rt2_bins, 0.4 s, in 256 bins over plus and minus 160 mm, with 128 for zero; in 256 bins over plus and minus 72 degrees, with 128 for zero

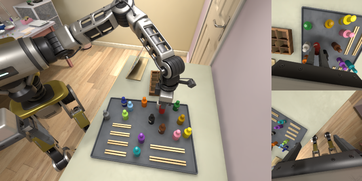R 403 16 267, 0 0 -100, 0 -100 0, 110. L 439 464 97, 0 0 -100, 61 -79 0, 15. Base. Camera 623 184 560, -54 38 -75, 62 79 -4

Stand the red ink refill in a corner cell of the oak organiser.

0 128 128 128 128 128 128 0 108 154 177 128 128 160 255 128 128 128
